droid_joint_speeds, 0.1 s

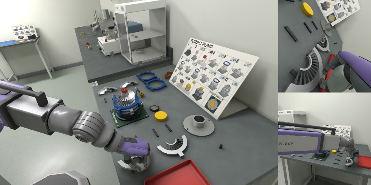R joints 49 79 93 14 -39 -52, 522 -499 40, -6 -34 -94, 98 -19 0, 0, tips 13 37 120, 16 61 122, 7 32 73, -8 28 66, -16 31 57. Torso joints 689. Base. Camera 401 -760 516, 41 73 -54, 83 -54 -11

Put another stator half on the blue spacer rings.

[-0.07, 0.26, -0.029, -0.12, -0.24, 0.18, 1.00, 0.000, 0.000, 0.000, 0.000, 0.000, 0.000, 0.000, 0.000, 0.000, 0.000, 0.000, 0.000, 0.000, 0.000, 0.000, 0.000, 0.000, 0.000, 0.00]
